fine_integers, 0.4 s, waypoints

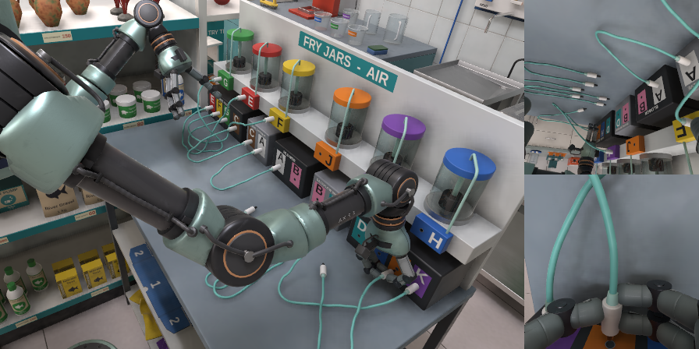R 560 -544 887, 4 -22 -98, 16 97 -21, 6, tips 0 -13 128, 12 10 129, -12 11 130. L 558 37 1069, 9 -66 -75, 99 14 0, 126, tips 0 75 146, 12 -74 146, -12 -74 147. Base. Camera -28 -668 1516, 63 51 -59, 67 -74 7
56036,-54373,88717,2387,30583,-3288,608,0,-1261,12808,1151,1026,12944,-1152,1088,12969,55792,3721,106916,16559,19030,-6299,12610,0,7534,14552,1152,-7379,14649,-1151,-7370,14691,0,0,0

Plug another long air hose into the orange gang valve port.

56620,-54523,88587,2041,30238,-3273,0,0,200,11849,1152,-178,12276,-1151,-245,12253,55820,3747,106901,16511,19017,-6282,12594,0,7558,14575,1151,-7437,14684,-1151,-7403,14678,20,-7,5
